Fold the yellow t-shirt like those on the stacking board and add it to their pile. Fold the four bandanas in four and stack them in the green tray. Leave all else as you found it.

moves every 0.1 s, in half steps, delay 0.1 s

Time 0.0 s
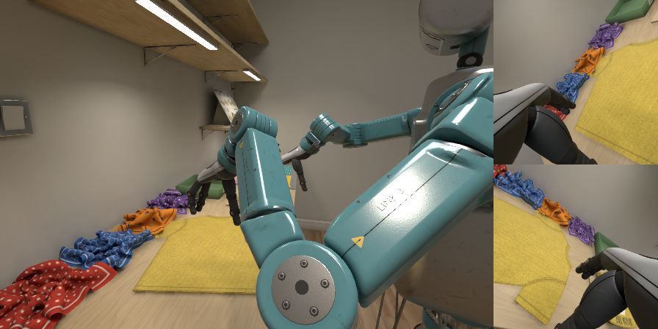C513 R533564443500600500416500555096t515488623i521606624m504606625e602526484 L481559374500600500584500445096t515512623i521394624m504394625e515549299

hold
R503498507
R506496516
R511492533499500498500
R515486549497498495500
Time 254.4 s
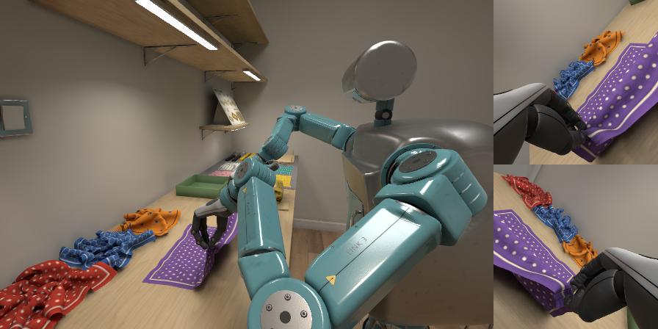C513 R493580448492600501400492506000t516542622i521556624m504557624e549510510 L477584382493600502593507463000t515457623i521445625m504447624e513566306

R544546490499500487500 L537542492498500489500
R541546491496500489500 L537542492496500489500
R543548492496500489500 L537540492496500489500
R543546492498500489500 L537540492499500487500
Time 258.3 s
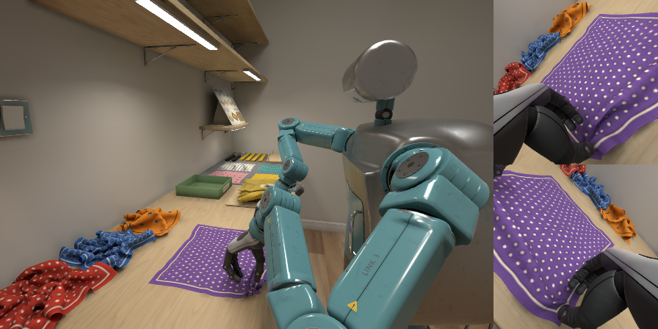C513 R519602442513599497401514506032t515523624i521570625m504570625e544523510 L500602378514599498592486463032t515476624i521430625m504430625e522574300

R496460501t501499500i500501500m500501500e508466500 L496462501t500501500i500499500m501500500
R491450502499500498500t501497500i500503500m500503500e514458503 L491448502499498498500t500504500i500497500m500497500e470474513
R487442503499502496500 L487440503m500497500e458454513
R478438505499504496500 L483438504499496496500e453438509
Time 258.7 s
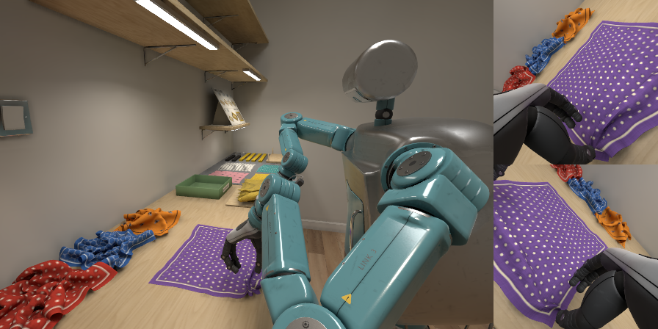C513 R519594442514599497401514506041t515519624i521575625m504575625e546517510 L499594378514599497592486464040t515481624i521425625m504426625e518571302

R472438506499504494500 L479440503497494493500e455430508
R465442508499504494500 L474442504497494493500e461426509
R459446509499504494500 L470446505497494493500e467426509
R455452510499504494500 L468450507497494493500e471432508
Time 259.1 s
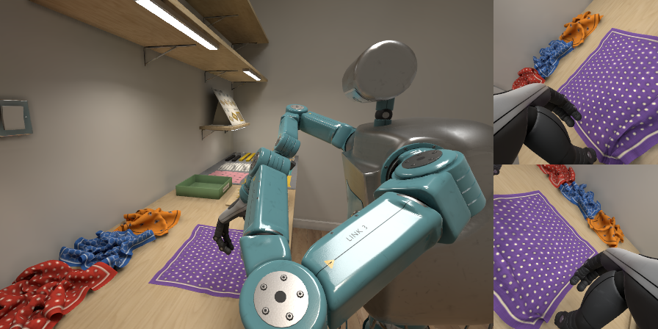C513 R513582443518598496402518509045t515517624i521577625m504577625e550508511 L495582379518598497593482467046t515484624i521423625m504423625e509557304

R450454511499504494500 L466454506497494493500e477438511
R452462511499504494500 L466462506497494495500e483446510
R458470511 L470468507499496498500e488454507
R467478509500502498500 L476478505499496498500e492468506
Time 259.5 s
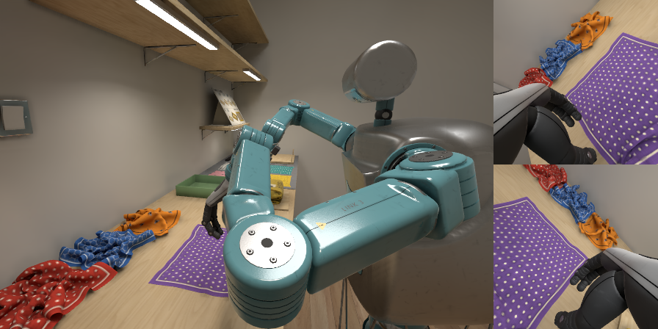C513 R503572446522597495403523512046t515517624i521577625m504577625e550504509 L488572380523597495593477472046t515484624i521423625m504423625e504544306

R476486505500502498500 L483486502e494482507
R485492503 L489492502
hold
L500498500500500500500
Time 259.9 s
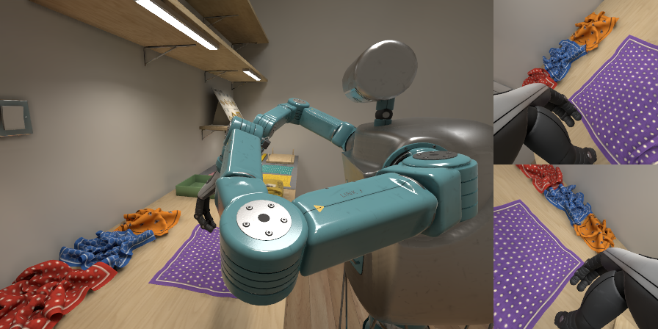C513 R498569447524597495404525513046t515517624i521577625m504577625e549503508 L484569381524597495593476474046t515484624i521423625m504423625e503539307

hold
R500500500
R500498500e499508504 L500498500
R502484500e495530511 L500486500e504506507
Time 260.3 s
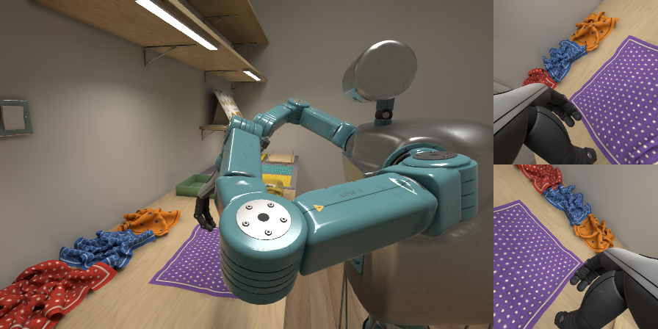C513 R498569447524597495404524513046t515517624i521577625m504577625e549503508 L484568381524597495593476474046t515484624i521423625m504423625e503539307

R502468500e495544513 L502468500e509504514
R502454500e496542507 L502454500e512494517
R500452500e496534501 L502450500e514484518
R500458500e497532495 L500458500e515486516
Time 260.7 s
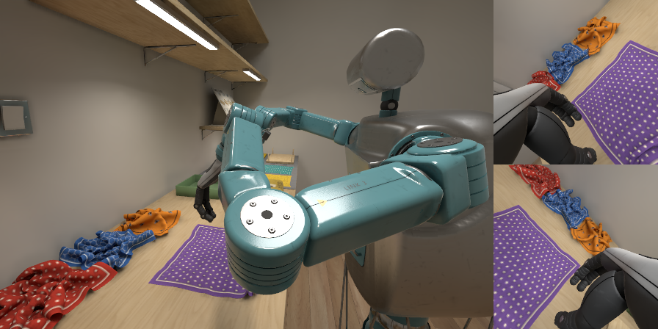C513 R498561447524597495404524513046t515517624i521577625m504577625e549510510 L485561381524597495593476474046t515484624i521423625m504423625e504539310

R498472500e496534491 L498472500e515492514
R498490500e494544490 Le511508513
Re495534495 L498500501
hold
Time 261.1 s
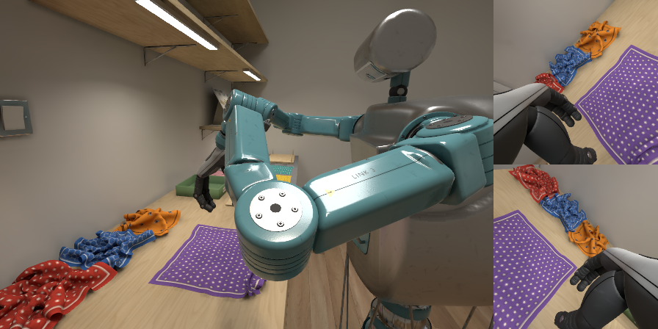C513 R498556447524597495404524513046t515517624i521577625m504577625e548517508 L485556380524597495593475474046t515484624i521423625m504423625e507537313

hold
hold
hold
R504506499t500501500i500499500m500499500 L504504499t501497500i500501500m500501500
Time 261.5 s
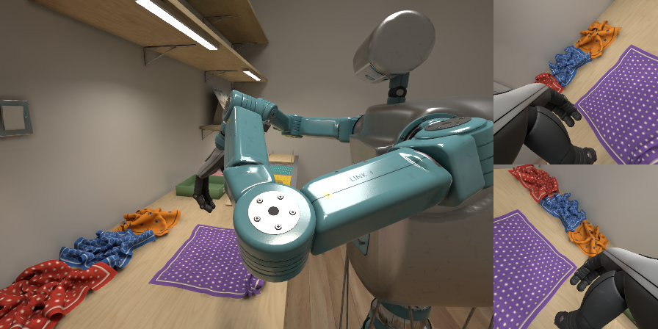C513 R498556447524597495404524513046t515517624i521577625m504577625e547519508 L484556381524597495593476474046t515484624i521423625m504423625e507538313

R511510498500500502500t500505500i500497500 L509510498500498502500t501493500i500504500m500503500e503496488
R519518496501500504500t500503500i500498500m500498500 L515518497501496504500t501497500i500501500m500501500e505490479
R526524496501498504500m500499500 L519524498501494506500t500501500m500501500e506488475
R530534495501498506500t500506499i500496499m500497499 L523534497501492506500i500499500e508492475
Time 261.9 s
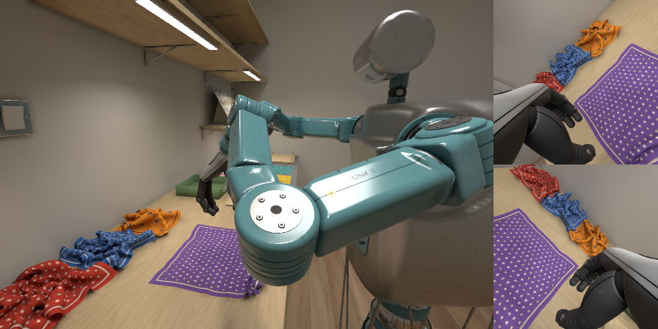C513 R501559446522597495403522513041t516520624i521575625m504576625e548520509 L487559380522597496594478475040t515479624i521425625m504424625e508537311

R532538493501498506500t499500500i500499500m500500501 L528538496501490506500e507494477
R534544494503500507500t500504500i500497500m500499500 L530542497501490506500e507498479
R534544494502500509500t500498501i500500501m500499501 L528544496500490508500e508508485
R532546493502498509500t500502500i500498500m500499500 L525546498500490508500
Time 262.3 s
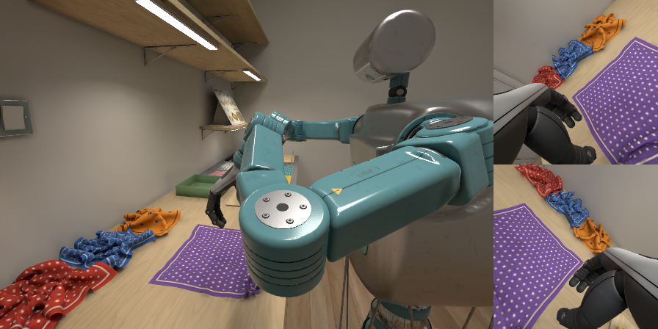C513 R507567445517598496402517512036t515523624i521573625m504575625e551524511 L492567380517598497597483482043t515482624i521424625m504424625e509536307

R530546495500498508500t500498500i500501500m500499500 L523546497500490508500
R528548494501498506500m500499500 L523546497500490508500
R526548496503498507500i500501500 L521548497502490509500
R524550495502498509500 L519550496502490509500
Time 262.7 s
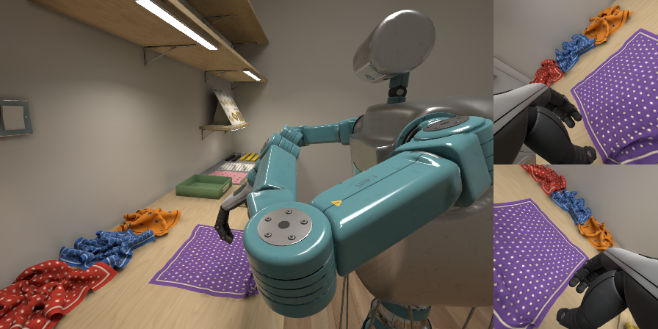C513 R513577444511599497401512511037t515521624i521573625m504573625e555530513 L497577379511599499599489489043t515482624i521424625m504424625e511541306

R524550495502500509500 L517552496500490508500
R519552496502500509500 L517552498500490508500
R515552497502498509500 L515552499500490508500
R513554497502498509500 L511554498500490510500
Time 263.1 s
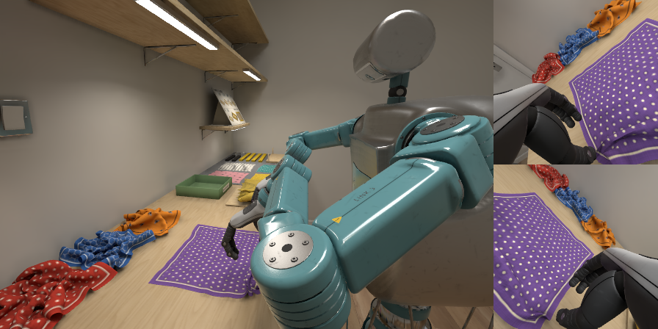C513 R517588443505600499401505510037t515521624i521573625m504573625e557537513 L500588379505600500600495496043t515482624i521424625m504424625e514548306

R513554499500498508500e515528499 L508554500500490510500e513526505
R509556498500498508500 L506554499500490508500e511524505
R504554499501498506500 L504554501501492506500
R502548500501500504500 L502550500
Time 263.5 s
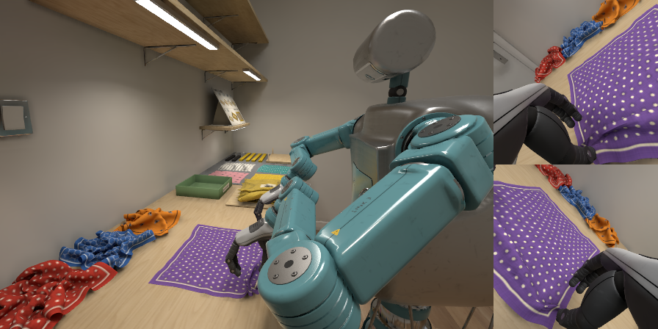C513 R519599443499600500400499509037t515521624i521573625m504573625e561543513 L501599379499600500600501503043t515482624i521424625m504424625e517554307

R500540500 L500542500
R500530500 L498530500
R500520500 L498520500
R500510500
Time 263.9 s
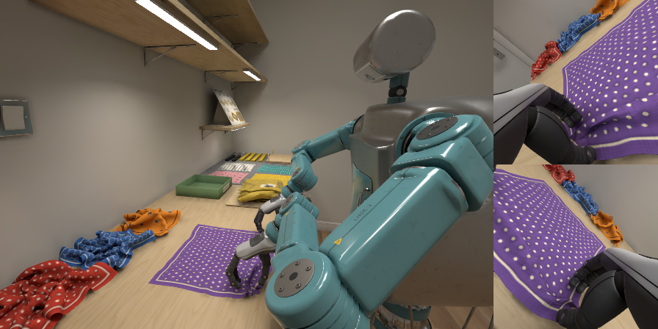C513 R520607443498600500400498509037t515521624i521573625m504573625e563548512 L501607379498600500600502504043t515482624i521424625m504424625e519558307

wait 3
L500500500
R500502500 L500502500
hold
R500504500
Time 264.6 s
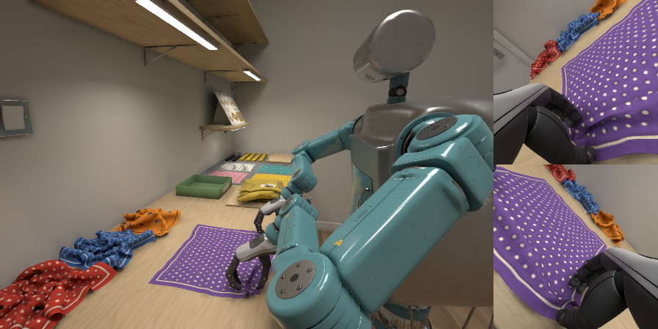C513 R519608443498600500400498509037t515521624i521573625m504573625e563549511 L501608379498600500600502504043t515482624i521424625m504424625e520558307

Rt500498500i500502500m500502500 L502500500t500502500i500498500m500497500
R502504500 L504500499
R504504501t500495500i500503500m500503500 L506502499t500504500i500496500m500496500
R506502499 L506502499m500497500
